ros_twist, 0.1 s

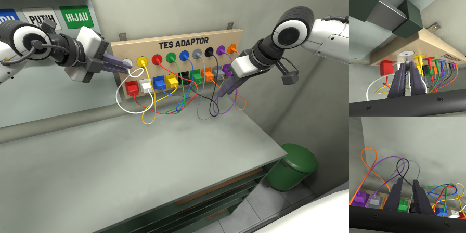R 502 -372 191, 48 5 -88, -10 99 0, 26. L 665 -58 266, 51 -66 -55, -2 -64 77, 10. Base. Head -22 43. Camera 147 -31 496, 68 -27 -68, -38 -93 0

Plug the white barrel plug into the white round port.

right_twist: {linear: {x: 0.000, y: 0.000, z: 0.000}, angular: {x: 0.00, y: 0.00, z: 0.00}}
right_gripper: {position: 0.026}
left_twist: {linear: {x: 0.000, y: 0.000, z: 0.000}, angular: {x: 0.00, y: 0.00, z: 0.00}}
left_gripper: {position: 0.000}
cmd_vel: {linear: {x: 0.000, y: 0.000}, angular: {z: 0.00}}
head: {pan: 0.00, tilt: 0.00}
